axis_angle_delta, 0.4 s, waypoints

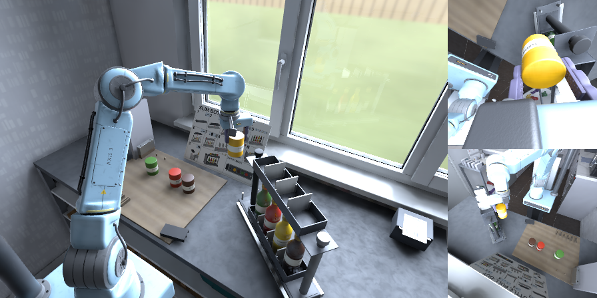R 577 -45 375, -1 1 -100, 76 -65 -1, 55. Base. Camera -81 -438 886, 69 43 -58, 54 -84 1

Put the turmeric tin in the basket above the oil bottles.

position: 0.6 -13.2 4.6; rotation: -0.24 -0.16 0.96 1.3; gripper: 5.2
base: 0.0 0.0 0.0
